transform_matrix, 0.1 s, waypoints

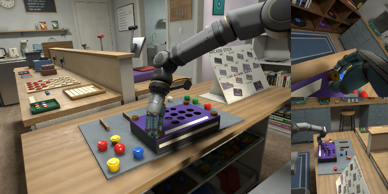R 420 226 82, 1 0 -100, -49 87 0, 28, tips 13 19 104, 20 59 105, 5 59 105. Base. Camera 1 497 358, 82 -47 -31, -51 -86 -6
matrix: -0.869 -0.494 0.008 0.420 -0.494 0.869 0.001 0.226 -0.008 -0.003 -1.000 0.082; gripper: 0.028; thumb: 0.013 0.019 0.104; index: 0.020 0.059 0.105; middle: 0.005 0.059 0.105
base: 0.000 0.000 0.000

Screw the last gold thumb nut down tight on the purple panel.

matrix: -0.682 -0.731 -0.001 0.420 -0.731 0.682 0.005 0.225 -0.003 0.004 -1.000 0.081; gripper: 0.020; thumb: 0.012 0.023 0.104; index: 0.020 0.055 0.105; middle: 0.005 0.055 0.105
